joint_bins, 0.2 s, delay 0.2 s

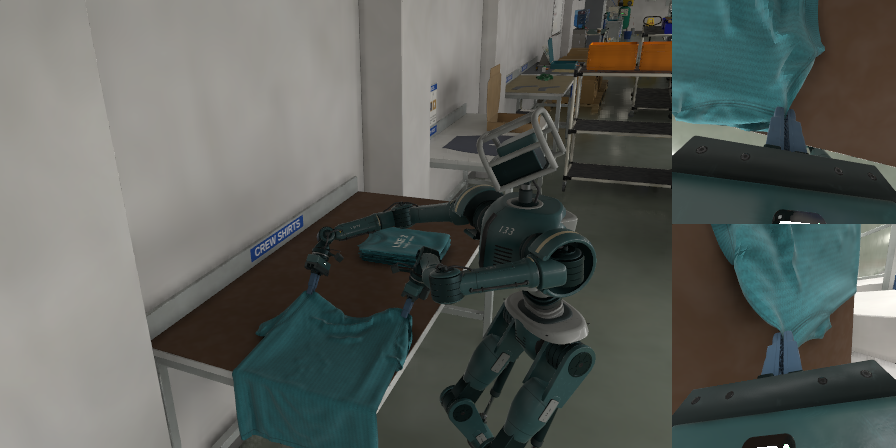R joints 61 57 -64 61 -70 58 -148, 605 -385 875, 44 49 -76, 51 56 65, 3. L joints 84 -9 -102 98 -118 81 68, 345 -146 866, 33 -9 -94, -66 -73 -16, 3. Torso joints 379. Base. Camera 955 1373 1829, -23 -90 -37, -96 27 -5

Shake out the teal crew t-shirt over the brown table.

128 128 128 128 128 128 128 0 128 128 128 128 128 128 128 12 128 128 128 128
